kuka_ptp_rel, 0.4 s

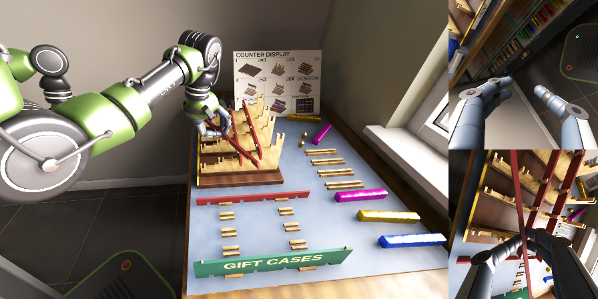R joints -8 2 100 5 -110 27, 520 -179 176, 48 -15 -87, 83 -26 50, 0, tips 0 -8 144, 12 8 146, -12 8 145. L joints -15 -28 119 10 -104 15, 303 141 135, 42 -11 -90, -91 -2 -42, 36, tips 0 27 146, 12 -26 147, -12 -26 147. Torso joints 844. Base. Camera 137 -508 523, 60 49 -64, 64 -77 1

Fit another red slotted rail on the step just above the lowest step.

R: PTP_REL {A1 -1.87, A2 10.66, A3 -14.45, A4 7.81, A5 0.46, A6 16.72}
R: SET_thumb({thumb_x 0.0, thumb_y -0.1, thumb_z 1.0})
R: SET_middle({middle_x 0.0, middle_y -1.7, middle_z -0.8})
L: PTP_REL {A1 -0.05, A2 -0.07, A3 0.06, A4 0.00, A5 0.04, A6 0.05}
L: GRIP(36.0)
